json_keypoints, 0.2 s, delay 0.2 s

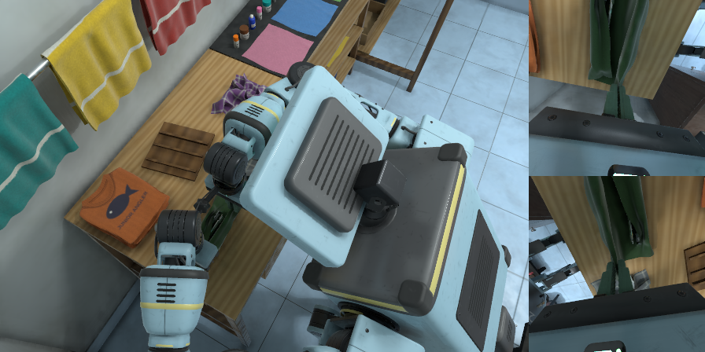R 468 37 908, 0 0 -100, 100 -9 0, 7. L 484 197 909, 1 0 -100, -100 10 -1, 2. Base. Camera 217 372 1811, 21 -43 -88, -91 -41 -2
{"right": {"points": [468.0, 36.4, 1027.6, 454.2, 38.0, 907.6, 481.2, 35.5, 907.5]}, "left": {"points": [482.8, 197.1, 1028.8, 472.7, 197.7, 908.7, 494.4, 195.6, 908.9]}, "base": [0.0, 0.0, 0.000]}

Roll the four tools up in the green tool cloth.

{"right": {"points": [519.3, 30.3, 1032.4, 503.0, 31.8, 912.8, 530.0, 29.2, 912.1]}, "left": {"points": [537.0, 191.6, 1034.0, 525.2, 192.0, 914.1, 545.1, 190.1, 913.8]}, "base": [-0.1, 0.1, 0.000]}
